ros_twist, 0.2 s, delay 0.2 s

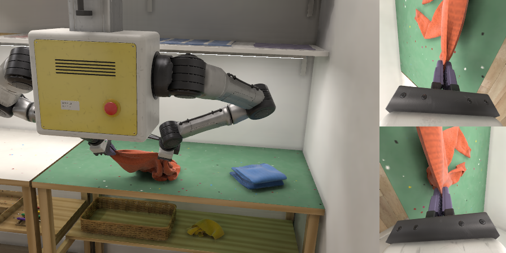R 393 -102 909, 62 26 -74, 77 0 64, 4. L 394 119 908, 63 -26 -74, -76 0 -65, 4. Base. Camera -984 -388 1456, 95 13 -29, 14 -99 3

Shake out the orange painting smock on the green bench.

right_twist: {linear: {x: -0.184, y: 0.001, z: -0.178}, angular: {x: 0.00, y: 0.16, z: -0.01}}
right_gripper: {position: 0.002}
left_twist: {linear: {x: -0.186, y: 0.000, z: -0.177}, angular: {x: -0.01, y: 0.17, z: 0.00}}
left_gripper: {position: 0.000}
cmd_vel: {linear: {x: 0.000, y: 0.000}, angular: {z: 0.00}}
